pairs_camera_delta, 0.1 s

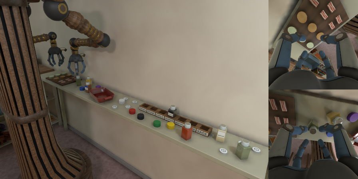R -552 -170 1773, -1 92 38, 24 37 -90, 60, tips 0 -39 179, 39 0 178, 0 40 179, -40 0 178. L -812 -270 1918, 0 92 39, 77 25 -59, 75, tips 0 47 179, 47 0 179, 0 -47 179, -47 0 179. Base. Camera 1531, 1 -92 -39

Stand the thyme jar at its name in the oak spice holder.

R: position x=-1 y=+11 z=+5 grip=-7 thumb thumb_x=+0 thumb_y=+4 thumb_z=+0 index index_x=-3 index_y=+0 index_z=+0 middle middle_x=+0 middle_y=-3 middle_z=+0 ring ring_x=+3 ring_y=+0 ring_z=+0 | L: position x=+0 y=+0 z=+0 thumb thumb_x=+0 thumb_y=+0 thumb_z=+0 index index_x=+0 index_y=+0 index_z=+0 middle middle_x=+0 middle_y=+0 middle_z=+0 ring ring_x=+0 ring_y=+0 ring_z=+0 | base forward=+0 left=+0 turn_left=+0.0
